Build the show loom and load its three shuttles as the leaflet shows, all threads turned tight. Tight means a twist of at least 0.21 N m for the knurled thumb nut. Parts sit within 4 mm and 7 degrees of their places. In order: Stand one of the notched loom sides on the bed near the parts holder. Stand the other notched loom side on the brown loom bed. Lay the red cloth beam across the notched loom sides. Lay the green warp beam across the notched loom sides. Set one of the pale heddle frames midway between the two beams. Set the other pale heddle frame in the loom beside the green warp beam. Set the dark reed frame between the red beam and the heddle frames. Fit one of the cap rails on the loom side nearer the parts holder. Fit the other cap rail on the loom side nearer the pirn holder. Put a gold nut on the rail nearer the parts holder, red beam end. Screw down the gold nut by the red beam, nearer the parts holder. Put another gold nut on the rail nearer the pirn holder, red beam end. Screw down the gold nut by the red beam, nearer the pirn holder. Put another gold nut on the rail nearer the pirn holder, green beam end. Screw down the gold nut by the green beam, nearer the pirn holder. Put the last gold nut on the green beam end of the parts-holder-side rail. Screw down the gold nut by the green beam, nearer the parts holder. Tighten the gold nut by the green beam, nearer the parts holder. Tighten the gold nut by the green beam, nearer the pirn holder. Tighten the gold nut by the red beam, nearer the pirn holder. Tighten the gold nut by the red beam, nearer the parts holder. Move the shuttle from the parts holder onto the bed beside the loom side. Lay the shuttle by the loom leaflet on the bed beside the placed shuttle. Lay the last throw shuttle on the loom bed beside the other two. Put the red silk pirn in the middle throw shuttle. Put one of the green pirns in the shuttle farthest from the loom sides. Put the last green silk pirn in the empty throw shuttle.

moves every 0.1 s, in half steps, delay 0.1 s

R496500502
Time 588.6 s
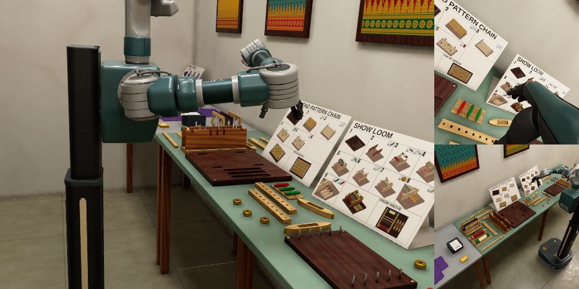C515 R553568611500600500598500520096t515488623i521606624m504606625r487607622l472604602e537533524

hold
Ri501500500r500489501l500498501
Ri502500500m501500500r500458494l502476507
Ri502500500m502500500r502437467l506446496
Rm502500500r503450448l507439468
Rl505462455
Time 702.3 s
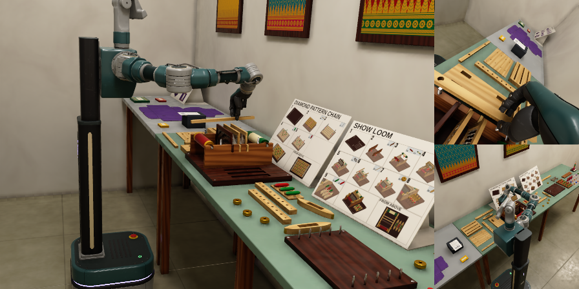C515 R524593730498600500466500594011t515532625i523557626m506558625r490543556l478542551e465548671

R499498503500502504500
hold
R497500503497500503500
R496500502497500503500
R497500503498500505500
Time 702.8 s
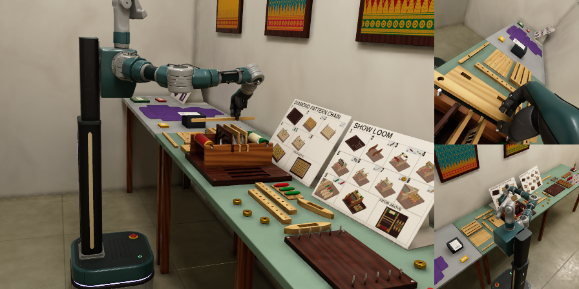C515 R524594730495600499466499594011t515532625i523557626m506558625r490543556l478542551e466549672

R499500503
R499504503499500503500
R498508501499500503500
R496516502
R496522502
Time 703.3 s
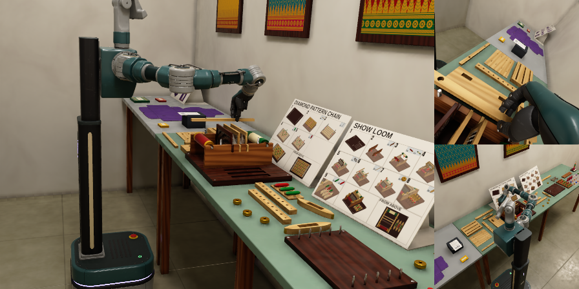C515 R524595731492600498466499594011t515532625i523557626m506558625r490543556l478542551e467549673

R497524497
R500520496
R500514496
hold
hold
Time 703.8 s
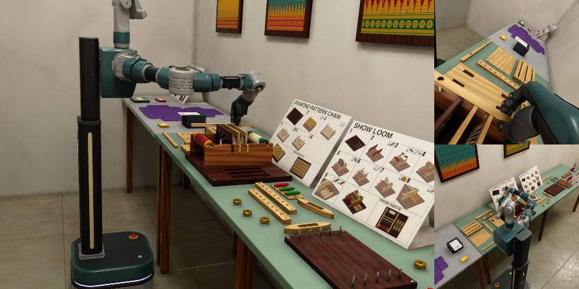C515 R524600730492600498466499594011t515532625i523557626m506558625r490543556l478542551e467551673

hold
R496496502501500497500
R496496502505502496500
hold
hold
hold
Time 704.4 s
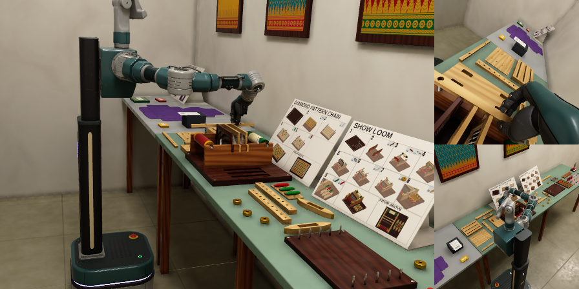C515 R524600730494600500467498594011t515532625i523557626m506558625r490543556l478542551e466551672

hold
hold
R496500502
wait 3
R498502501
R498506501
R498508501
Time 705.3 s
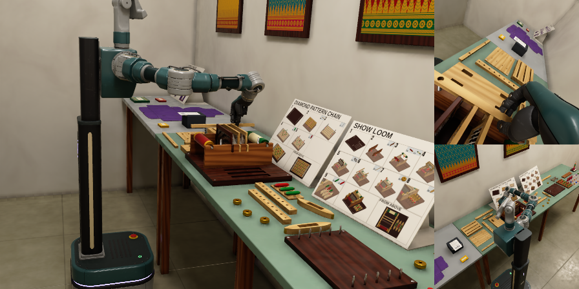C515 R524601730494600500467498594011t515532625i523557626m506558625r490543556l478542551e466551672

R496508502
R496508502
R496510502
R498510501
R498508501
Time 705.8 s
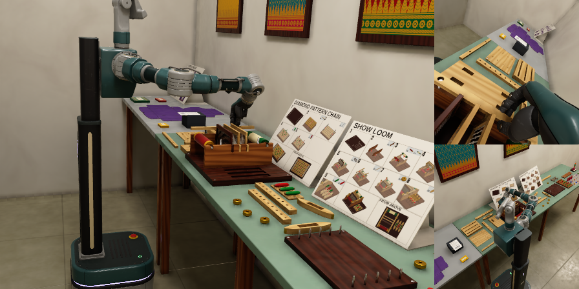C515 R524603730494600500467498594011t515532625i523557626m506558625r490543556l478542551e466552672

R498508501
R496508502
R497510503t502517495m500493497
R497510503
R496508502
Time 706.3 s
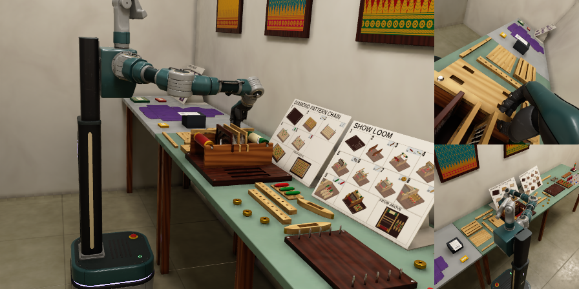C515 R524606730494600500467497594011t515531625i523557626m506558625r490543556l478542551e466553673

R496506502
R498504501
R498502501
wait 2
Rt501509497i499494498m500497498
Rt501500500i500499500m500499500
Rt500499500i500501500m500501500
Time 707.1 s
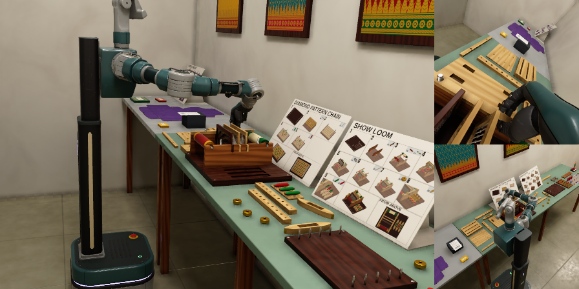C515 R524607730494600500467497594011t515531625i524557626m507558625r490543556l478542551e466553673

Rt500499500i500502500m500502500
Rt500499500i500503500m500503500
Rt500498500i500503500m500503500
Rt500493499i499510499m500508500r500498504l500499503
Rt500495499i500509499m500508500r500499504
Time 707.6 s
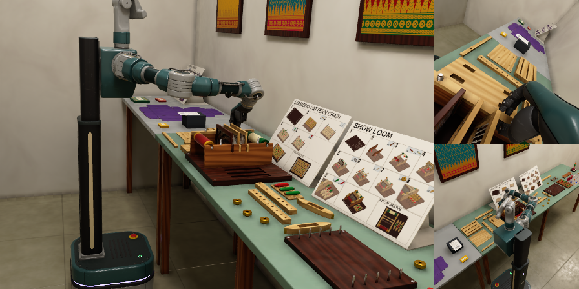C515 R524608730494600500467498594017t515528625i524560626m507561625r490543556l478542551e466553673

Rt500498500i500506499r500498507l501498506
Rt500501500
Rr500500504l500500503
Rr500500502l500500502
R496490502r500500502l500500502
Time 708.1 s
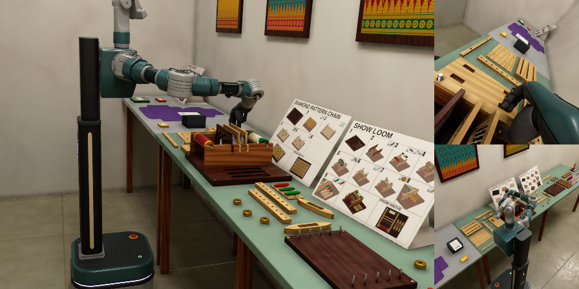C515 R524608730494600500467498594029t515525624i523569625m507569625r490541563l478540557e466553673

R496476502
R494458507499496498500r500500502e503486501
R487446516499492498500e509480505
R476458535500482500500
R463490555500472500500
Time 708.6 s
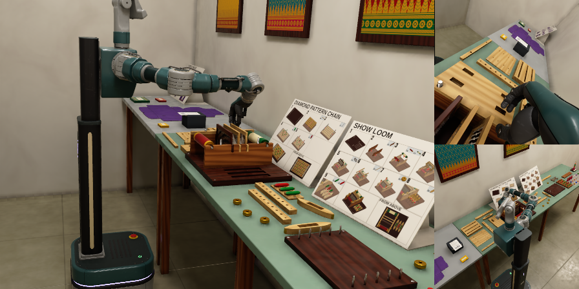C515 R524601731494600500465498594029t515525624i523569625m507569625r490541566l478540559e466551673

R455516567500464500500
R453526573499462498500
R452526571501462497500
R450526572502462499500e525508533
R448526571502462499500
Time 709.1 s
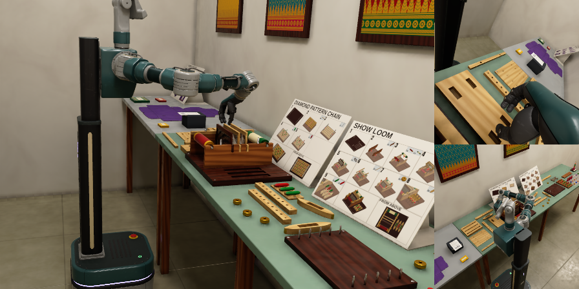C515 R513603747496600499439498579029t515525624i523569625m507569625r490541566l478540559e472553679

R443526570502462499500
R440526568500462500500
R437526565499462498500
R435526565501462497500e523514542
R429528563502462499500e524510546
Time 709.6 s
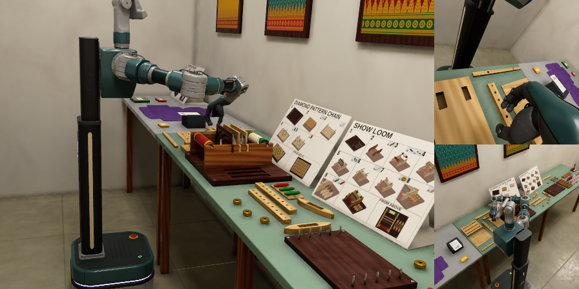C515 R499610764497600498416499554029t515525624i523569625m507569625r490541566l478540559e479556689

R427526562502462499500
R422526562502464499500
R420526561502464499500
R416526558502462499500
R412526558502462499500
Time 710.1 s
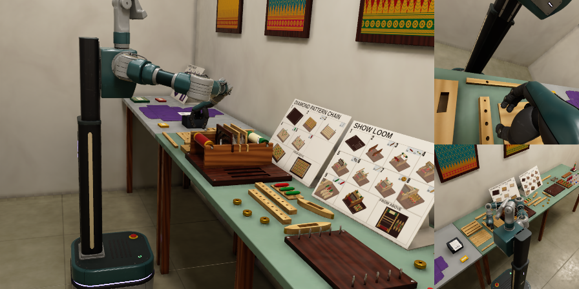C515 R481617780499600498403499523029t515525624i523569625m507569625r490541566l478540559e484560702

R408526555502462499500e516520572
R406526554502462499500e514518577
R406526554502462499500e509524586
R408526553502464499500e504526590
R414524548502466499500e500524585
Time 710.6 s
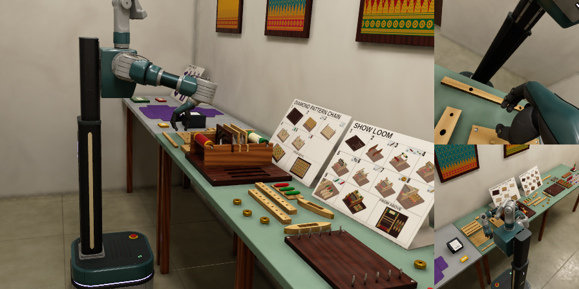C515 R458624794500600500401500489029t515525624i523569625m507569625r490541566l478540559e488566722

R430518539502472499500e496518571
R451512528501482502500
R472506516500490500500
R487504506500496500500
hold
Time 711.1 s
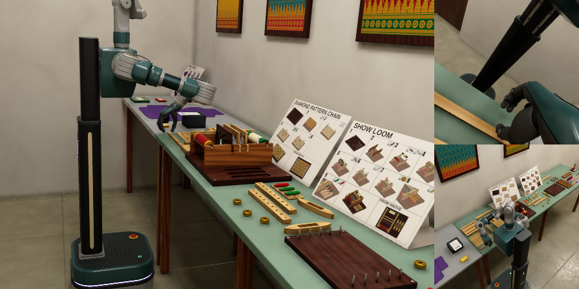C515 R442628803500600500405500468029t515525624i523569625m507569625r490541566l478540559e487570738

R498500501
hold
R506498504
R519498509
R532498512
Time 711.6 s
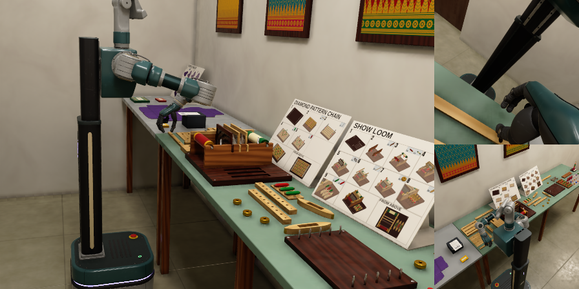C515 R442628803500600500405500468029t515525624i523569625m507569625r490541566l478540559e487571738

R534500513
R524500511500500500500
R509498507
hold
hold
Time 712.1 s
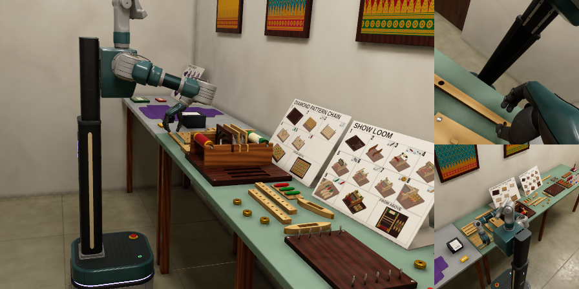C515 R449628806500600500405500468029t515525624i523569625m507569625r490541566l478540559e487570739

hold
R498510501
R498518501
R498528501
R498530501
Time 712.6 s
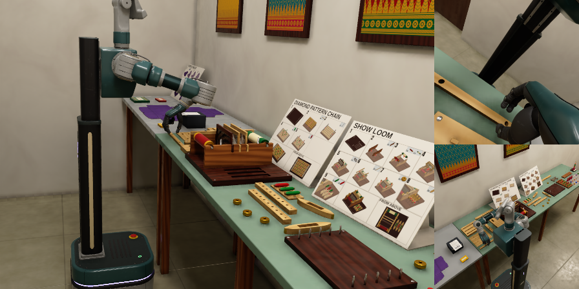C515 R449630806500600500405500468029t515525624i523569625m507569625r490541566l478540559e487571739

R496528502
R496520500e499504503
R498510501
hold
hold
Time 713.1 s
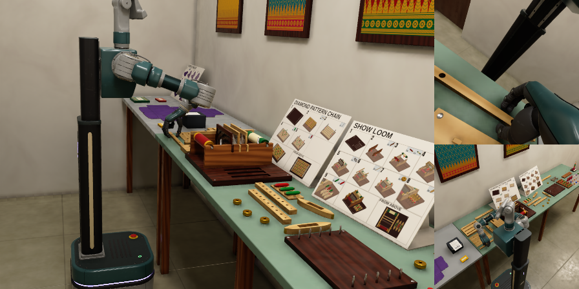C515 R449635806500600500405500468029t515525624i523569625m507569625r490541566l478540559e487573740

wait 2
Rt500502500i500498500m500497500
Rt500505500i500496500m500495500
Ri500496500m500495500
Rt500504500i500496500m500495500
Rt500504500i500496500m500495500
Rt500504500i500496500m500495500
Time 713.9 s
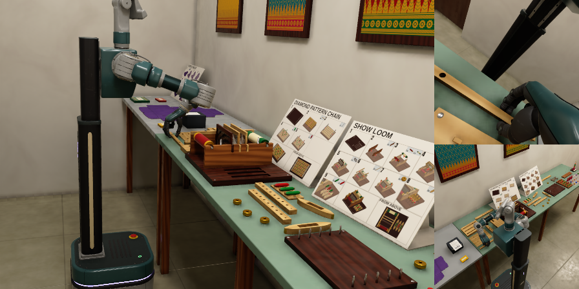C515 R449635806500600500405500468019t515530624i523564625m507563625r490541566l478540559e487573740

Rt500504500i500495500m500494500
Rt499500500i500495500m500499500
R498502501i500495500
Rt500506498i500499499m499497498r500500499
Rt501513496i499497498m499494497r500500497l501500498
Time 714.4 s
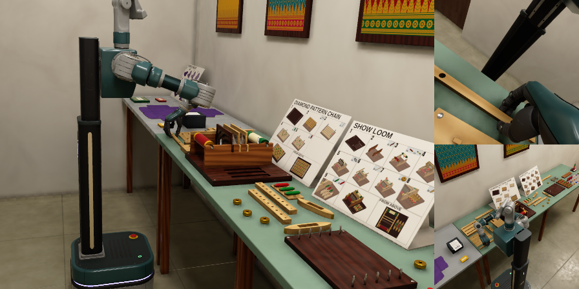C515 R449635806500600500405500468014t515530625i524559626m507559626r490541566l478540559e487573740

Rt502519494i499495497m499491496
R496498502i499493498r500500497l501500497
R496484500r500500497
R495466498500502500500t502516495r500500497l501500498
R490448491500512500500r500500497l500500498
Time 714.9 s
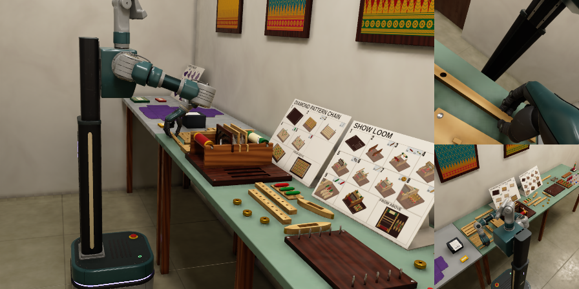C515 R449634806500600500405500468011t515533624i524559625m506559625r490540562l479540556e487573740

R481436482498524501500r500500497l500500498
R475428474498534501500
R471428469500538500500t501516495r500501497l500501498e509464440
R471428469500538500500
R472430471500538500500
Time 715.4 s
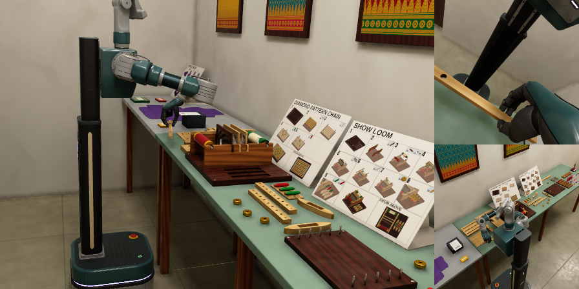C515 R445619801500600500401500489011t515533624i524559625m506559625r490540559l479540553e489566729

R475434472498536501500i498492497r500501499l500501499
R476442475498532501500
R481456482500524500500
R486470489500516500500m500492497r499501499l500501499
R491486495500508500500
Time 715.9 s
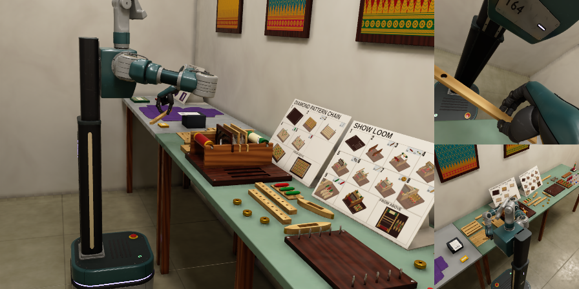C515 R439603793500600500402500518011t515533624i523559625m506558625r490542557l478541552e489558716

hold
hold
R499500503498500501500
hold
hold
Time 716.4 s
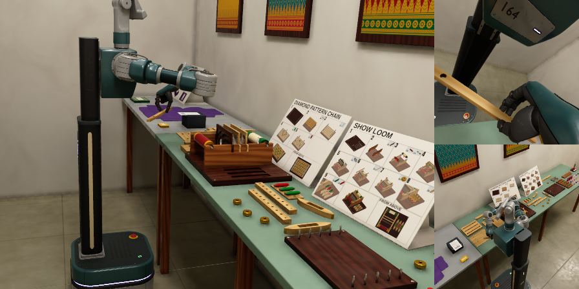C515 R438601793500600500402500522011t515533624i523559625m507558625r489543556l478542551e489558715

hold
B500497500
B499492500
B498485500
B498479500
